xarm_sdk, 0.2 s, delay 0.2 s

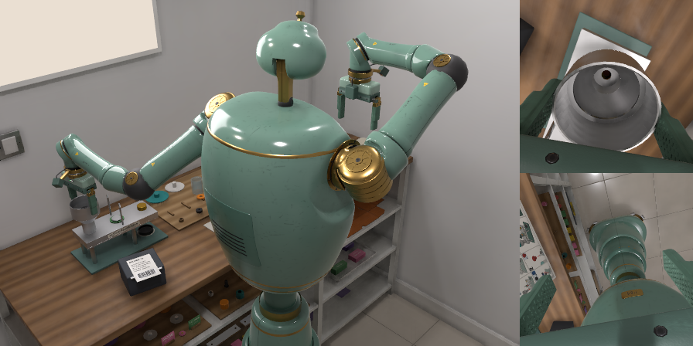R 347 26 499, 0 0 -100, 0 -100 0, 110. L -281 622 211, 0 0 -100, -19 98 0, 88. Base. Camera -807 -841 1113, 58 66 -48, 74 -67 -3
right.set_servo_cartesian([346.9, 26.5, 499.3, 180.0, 0.1, 0.0])
right.set_gripper_position(850)
left.set_servo_cartesian([-280.6, 622.0, 211.1, -179.9, -0.2, -169.1])
left.set_gripper_position(681)
base.move(0.0, 0.0, 0.0)

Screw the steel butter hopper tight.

right.set_servo_cartesian([346.9, 26.2, 499.3, 180.0, 0.1, 0.0])
left.set_servo_cartesian([-280.2, 621.3, 210.8, -179.6, 0.1, -215.2])
left.set_gripper_position(644)
base.move(-0.1, 0.0, 0.0)
